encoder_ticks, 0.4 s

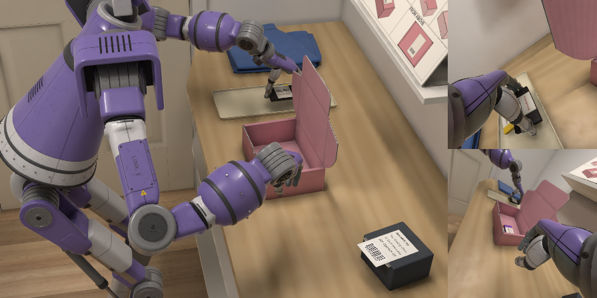R joints 27 52 -2 118 83 -67 -38, 421 -220 883, 9 15 -99, 49 85 17, 15, tips 15 32 125, 21 62 125, 4 62 125, -13 63 122. L joints 52 48 -34 100 31 -64 38, 548 278 809, 0 0 -100, -100 -6 0, 86, tips 15 3 125, 21 -98 126, 4 -98 125, -12 -98 121. Torso joints 425. Base. Camera 56 -1505 2023, 14 78 -61, 99 -17 0
2358,2642,2020,3387,2990,1282,1615,15,15,32,125,21,62,125,4,62,125,-13,63,122,2636,2592,1659,3189,2403,1317,2478,86,15,3,125,21,-98,126,4,-98,125,-12,-98,121,425,0,0,2048

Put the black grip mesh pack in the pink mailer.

2359,2642,2020,3386,2990,1282,1615,15,15,32,124,21,62,125,4,62,125,-13,63,122,2591,2593,1656,3426,2333,1137,2611,71,14,-11,127,21,-88,128,4,-96,126,-12,-94,122,425,0,0,2048
